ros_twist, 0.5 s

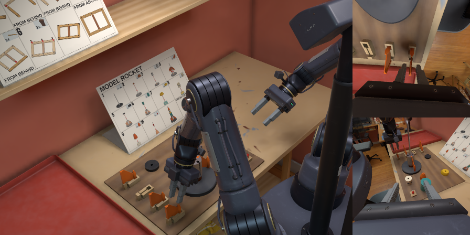R 374 -257 199, 26 80 -53, 95 -31 0, 66. L 389 163 108, 0 37 -93, -100 -1 0, 26. Base. Camera -367 759 1167, 61 -51 -61, -69 -72 -8

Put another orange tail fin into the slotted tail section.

right_twist: {linear: {x: 0.000, y: 0.000, z: 0.000}, angular: {x: 0.00, y: 0.00, z: 0.00}}
right_gripper: {position: 0.066}
left_twist: {linear: {x: 0.001, y: 0.031, z: -0.075}, angular: {x: 0.00, y: 0.00, z: 0.00}}
left_gripper: {position: 0.017}
cmd_vel: {linear: {x: 0.000, y: 0.000}, angular: {z: 0.000}}
